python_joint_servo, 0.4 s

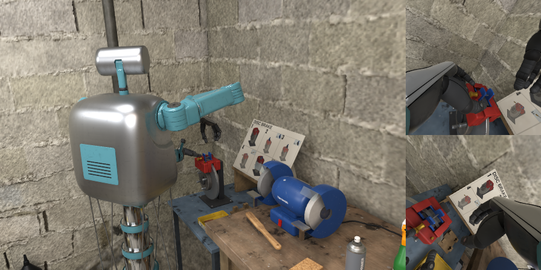R joints 104 31 -108 114 67 -100 108, 443 -188 385, -16 -20 -97, 86 -51 -4, 45, tips 15 17 124, 21 77 125, 4 77 125. L joints 35 -4 -89 95 -41 -98 163, 402 -120 310, 74 -57 -35, -59 -80 4, 30, tips 15 -17 125, 15 -80 125, 6 -44 74. Torso joints 426. Base. Camera -1051 -917 909, 85 44 -29, 45 -89 -5
right.servo_j([1.823, 0.534, -1.889, 1.986, 1.166, -1.752, 1.884])
right.gripper.move(0.045)
right.move_thumb(0.015, 0.017, 0.124)
right.move_index(0.021, 0.077, 0.125)
right.move_middle(0.004, 0.077, 0.125)
left.servo_j([0.609, -0.078, -1.559, 1.657, -0.712, -1.717, 2.851])
left.gripper.move(0.030)
left.move_thumb(0.015, -0.017, 0.125)
left.move_index(0.015, -0.080, 0.125)
left.move_middle(0.006, -0.044, 0.074)
torso.move(0.426)
base.move(0.000, 0.000, 0.000)

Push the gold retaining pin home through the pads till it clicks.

right.servo_j([1.892, 0.711, -1.898, 2.108, 1.169, -1.758, 1.811])
left.servo_j([0.737, -0.196, -1.555, 1.695, -0.610, -1.927, 2.607])
left.gripper.move(0.029)
left.move_index(0.015, -0.077, 0.126)
